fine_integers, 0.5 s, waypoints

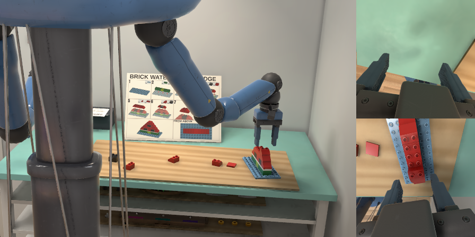R 430 -630 129, 0 0 -100, 7 -100 0, 53. L 508 194 112, 0 0 -100, 0 -100 0, 94. Base. Camera -1262 -209 767, 95 -5 -31, -4 -100 4
42972,-63050,12907,31392,1173,6,5345,50801,19380,11232,-31412,6,8,9400,0,0,0

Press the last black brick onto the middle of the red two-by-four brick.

45432,-47150,12942,31404,-713,-76,5345,50807,19378,11224,-31413,6,3,9400,-1,9,4
